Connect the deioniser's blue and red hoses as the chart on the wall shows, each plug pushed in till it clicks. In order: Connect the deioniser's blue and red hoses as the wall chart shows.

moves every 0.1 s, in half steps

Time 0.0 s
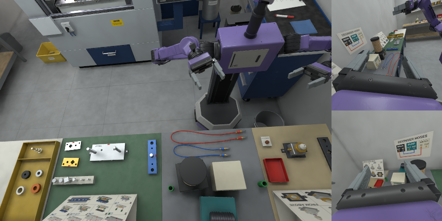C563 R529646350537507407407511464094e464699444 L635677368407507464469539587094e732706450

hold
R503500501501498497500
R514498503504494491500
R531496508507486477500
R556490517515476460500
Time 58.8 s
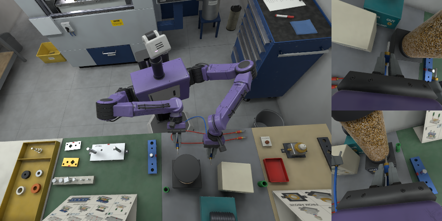C563 R489725307500559419400500500015e411664337 L531726293492585448400491502015e581681392

hold
hold
hold
hold
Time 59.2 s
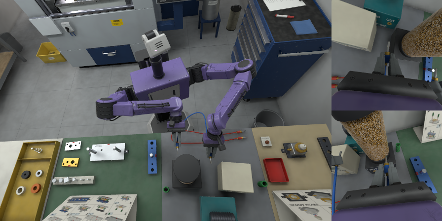C563 R489726307500559419400500500015e411664337 L531726293492585448400491502015e581681392

hold
hold
hold
hold
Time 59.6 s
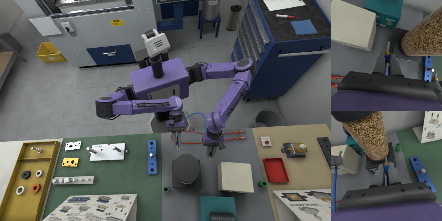C563 R489725307500559419400500500015e411664337 L531726293492585448400492502015e581681392

hold
hold
hold
L500500500
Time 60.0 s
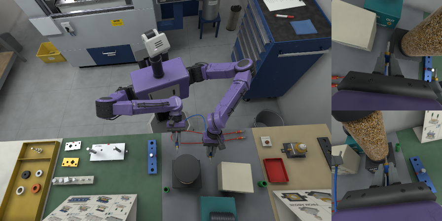C563 R489725308500559419400500500015e411664337 L531726293492585448400492502015e581681392

hold
hold
hold
hold
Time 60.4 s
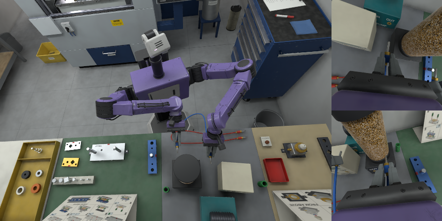C563 R489725307500559419400500500015e411664337 L531726293492585448400492502015e581681392

hold
hold
hold
hold
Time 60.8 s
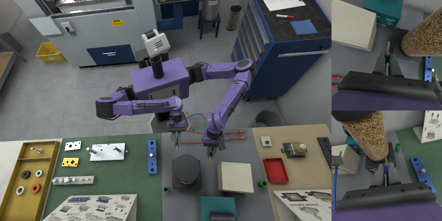C563 R489725307500559419400500500015e411664337 L531726293492585448400492502015e581681392

hold
L496518482
R500504500 L493540462
R500524500 L492562441
R500550500 L490574431
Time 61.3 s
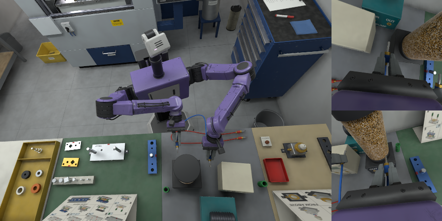C563 R489726308500559419400501500015e411664337 L530731289492585448400492502015e579683388

R499572502 L490580426
R500580504 L490582426498500499500
R499584506 L492576432
R499584506 L493570439
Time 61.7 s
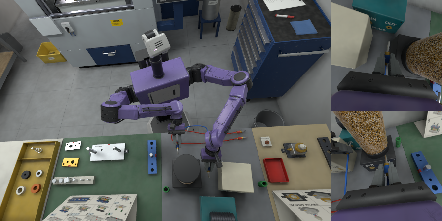C563 R489739308500559419400500500015e416668333 L529744276492585449400492502015e575688377

R499586506 L495562447
R499582506 L496558454
R499576506 L495554459
R500566504 L494552460
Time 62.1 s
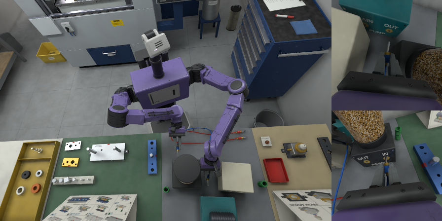C563 R488753309500559419400500500015e423673330 L528754268492585448400492502015e571694370

R500558504 L496550461
R501550503 L497546464
R499534502 L497532476
L500516488
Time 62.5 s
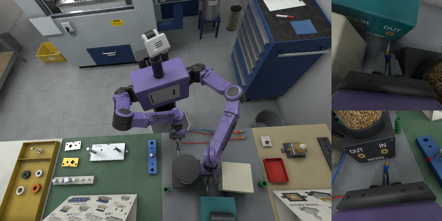C563 R488762309500559419400500500015e427678328 L527762262492585448400492502015e567699365

hold
hold
hold
hold
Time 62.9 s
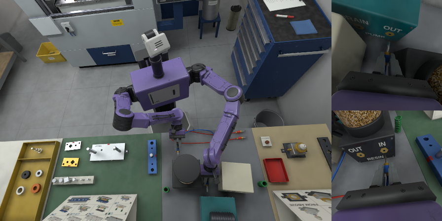C563 R488762309500559419400500500015e427678327 L527763262492585448400492502015e567699364

R503500490502500501500 L501502489
R503502481502498501500 L500502479503500499500
R504502472 L500504470
R501502469 L499502468
